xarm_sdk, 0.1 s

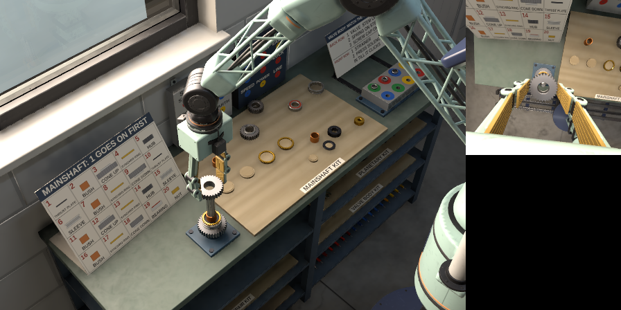R 610 468 245, 0 0 -100, 0 -100 0, 77. Camera -238 1136 1531, 50 -45 -74, -68 -73 -2
arm.set_servo_cartesian([610.3, 467.6, 244.7, -179.9, -0.1, 0.2])
arm.set_gripper_position(373)

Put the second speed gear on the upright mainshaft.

arm.set_servo_cartesian([610.3, 467.6, 214.7, -179.9, -0.2, 0.2])
arm.set_gripper_position(328)
